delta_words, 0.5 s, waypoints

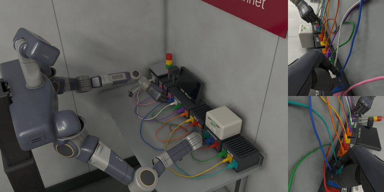R 246 1045 1089, 66 69 29, -39 -2 92, 0, tips 16 37 125, 16 54 126, 6 44 69, -10 41 61, -21 40 55. L 76 1044 1446, 66 69 29, -41 0 91, 0, tips 16 -37 125, 16 -54 126, 7 -44 69, -10 -40 61, -21 -40 55. Base. Camera 1091, -3 57 82, 100 5 0

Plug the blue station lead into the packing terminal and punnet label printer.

R right 21 up 2 away 4 tipaway 0t499505498i501494498m500500500r500500500l501500501 L right 8 up 1 away 3 tipaway 0t499493498i501507498m500500500r500500501l500500500 B500500500
